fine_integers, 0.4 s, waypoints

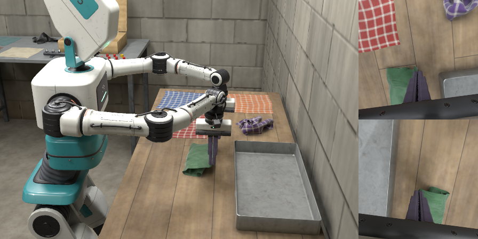R 546 -17 65, 0 0 -100, -100 10 0, 2. L 582 197 67, 0 0 -100, 100 -10 0, 2. Base. Camera 432 -1441 876, -1 91 -41, 100 1 0
54610,-1656,6533,-21111,23253,34,204,58227,19709,6734,-23250,-21126,8,204,0,0,0

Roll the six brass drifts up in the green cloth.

55333,-1719,4377,-21101,23241,7,314,58757,19552,4404,-23259,-21131,-12,309,-8,0,1
